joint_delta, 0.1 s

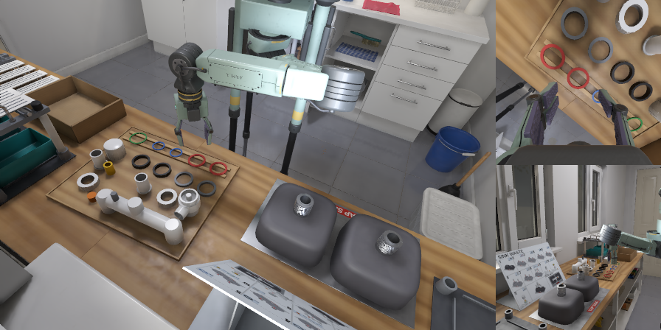R joints -46 106 76 135 69 88 55, 516 -135 109, 0 0 -100, 56 -83 0, 69. Torso joints 611. Base. Camera 1087 167 659, -68 -15 -72, -29 95 7

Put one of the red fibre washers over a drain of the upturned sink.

R497489542517543472460500 B500500500
